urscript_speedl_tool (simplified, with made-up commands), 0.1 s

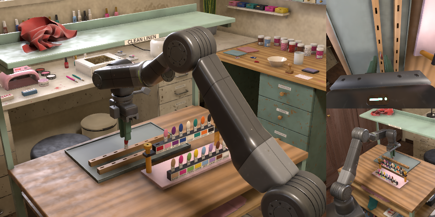R -146 628 1253, 0 100 0, 59 0 -81, 19. Base. Camera 706, -1 39 92, 100 3 0

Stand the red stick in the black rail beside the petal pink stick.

speedl(in_tool([-0.003, -0.006, 0.087, 0.00, 0.00, 0.00]), a=5)
rq_move(210)
set_base([0.000, 0.000, 0.00])
